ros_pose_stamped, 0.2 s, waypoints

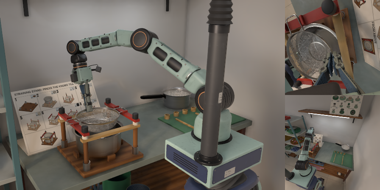R 558 242 1049, -32 -1 -95, 95 0 -32, 2. Base. Camera -656 802 1551, 77 -55 -32, -58 -82 1
pose: {position: {x: 0.5576, y: 0.2420, z: 1.0485}, orientation: {x: -0.697, y: -0.698, z: 0.118, w: 0.111}}
gripper: {position: 0.0019}
base: {forward: 0.0000, left: 0.0000, turn_left: 0.000}

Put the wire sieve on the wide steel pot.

pose: {position: {x: 0.5581, y: 0.2411, z: 1.0466}, orientation: {x: -0.698, y: -0.698, z: 0.118, w: 0.108}}
gripper: {position: 0.0004}
base: {forward: 0.0000, left: -0.0004, turn_left: 0.000}
